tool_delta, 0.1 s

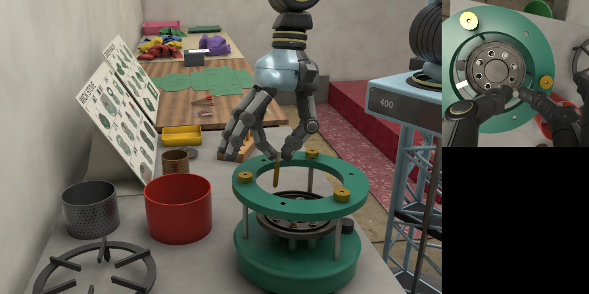R 96 310 715, -10 97 -22, -97 -14 -17, 4, tips 0 -15 175, 30 95 176, 0 13 178, -30 94 176. Base. Camera 540, -1 39 92, 100 3 0

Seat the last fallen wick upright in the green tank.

R495499518500500500496t500508496i500500499m500488495r500501500
